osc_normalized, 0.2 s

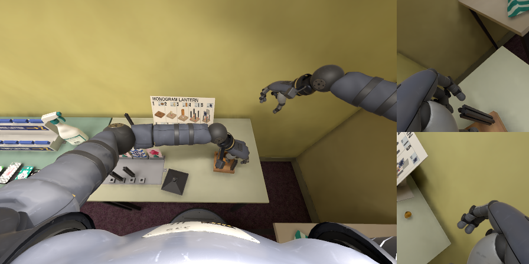R 575 -281 291, 0 0 -100, 87 50 0, 55, tips 15 12 124, 24 82 126, 7 82 125, -10 40 66, -21 39 59. L 386 -154 126, 2 0 -100, 8 100 0, 28, tips 16 -17 124, 16 -78 125, 6 -44 69, -10 -41 60, -22 -41 55. Base. Camera 121 2 757, 55 2 -84, 4 -100 0

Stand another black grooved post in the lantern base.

[0.000, 0.000, 0.000, 0.000, 0.000, 0.000, -0.15, 0.000, 0.000, 0.000, 0.000, 0.000, 0.000, 0.000, 0.000, 0.000, 0.000, 0.000, 0.000, 0.000, 0.000, 0.000, -0.007, 0.111, 0.189, 0.000, -0.001, -0.087, 0.39, 0.000, 0.000, 0.000, -0.003, 0.012, 0.002, 0.000, -0.001, 0.009, 0.000, -0.002, 0.020, 0.003, 0.001, 0.019, 0.000, 0.000, 0.000]
